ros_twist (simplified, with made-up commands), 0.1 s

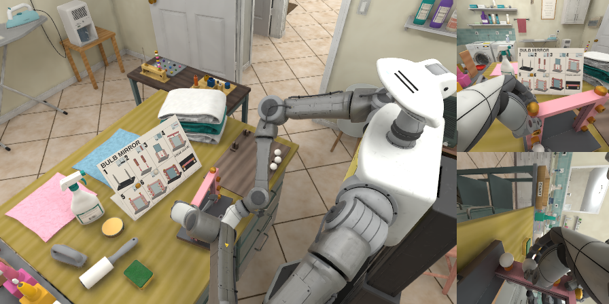R 509 224 120, 81 14 -57, -17 99 0, 22, tips 15 30 134, 26 68 135, 5 69 135, -11 46 60. L 566 230 209, 9 -54 -83, -99 -15 -1, 23, tips 15 -30 133, 25 -69 135, 6 -70 135, -11 -47 60. Base. Camera 157 669 1120, 35 -60 -72, -87 -50 -1

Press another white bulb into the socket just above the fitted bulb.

right_twist: {linear: {x: 0.000, y: 0.000, z: 0.000}, angular: {x: 0.00, y: 0.00, z: 0.00}}
right_gripper: {position: 0.007}
right_thumb: {thumb_x: 0.000, thumb_y: 0.000, thumb_z: 0.000}
right_index: {index_x: 0.000, index_y: 0.000, index_z: 0.000}
right_middle: {middle_x: 0.000, middle_y: 0.000, middle_z: 0.000}
right_ring: {ring_x: 0.000, ring_y: 0.000, ring_z: 0.000}
left_twist: {linear: {x: 0.000, y: 0.000, z: 0.000}, angular: {x: 0.00, y: 0.00, z: 0.00}}
left_gripper: {position: 0.009}
left_thumb: {thumb_x: 0.000, thumb_y: 0.000, thumb_z: 0.000}
left_index: {index_x: 0.000, index_y: 0.000, index_z: 0.000}
left_middle: {middle_x: 0.000, middle_y: 0.000, middle_z: 0.000}
left_ring: {ring_x: 0.000, ring_y: 0.000, ring_z: 0.000}
cmd_vel: {linear: {x: 0.000, y: 0.000}, angular: {z: 0.00}}
